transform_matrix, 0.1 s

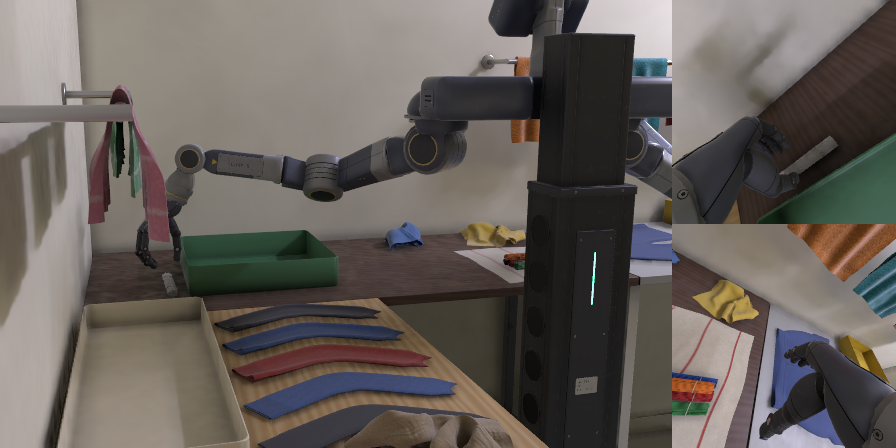R 346 -343 173, 0 0 -100, 95 -32 0, 96, tips 15 -12 123, 21 106 124, 4 106 125, -13 107 122, -28 104 102. L 364 744 70, -2 -21 -98, -3 -98 22, 37, tips 16 -21 125, 21 -73 126, 4 -73 126, -13 -73 122, -28 -76 110. Base. Camera -1328 796 468, 95 -25 -19, -26 -97 0
right matrix: 0.325 0.946 0.001 0.346 0.946 -0.325 0.002 -0.343 0.002 0.001 -1.000 0.173; gripper: 0.096; thumb: 0.015 -0.012 0.123; index: 0.021 0.106 0.124; middle: 0.004 0.106 0.125; ring: -0.013 0.107 0.122; little: -0.028 0.104 0.102
left matrix: 0.999 -0.030 -0.020 0.364 -0.034 -0.976 -0.215 0.744 -0.013 0.215 -0.976 0.070; gripper: 0.037; thumb: 0.016 -0.021 0.125; index: 0.021 -0.073 0.126; middle: 0.004 -0.073 0.126; ring: -0.013 -0.073 0.122; little: -0.028 -0.076 0.110
base: 0.000 0.000 0.000

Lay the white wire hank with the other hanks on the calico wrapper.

right matrix: 0.325 0.946 0.001 0.346 0.946 -0.325 0.002 -0.343 0.002 0.000 -1.000 0.173
left matrix: 0.999 -0.029 -0.021 0.364 -0.033 -0.976 -0.216 0.744 -0.014 0.217 -0.976 0.055; thumb: 0.015 -0.021 0.125
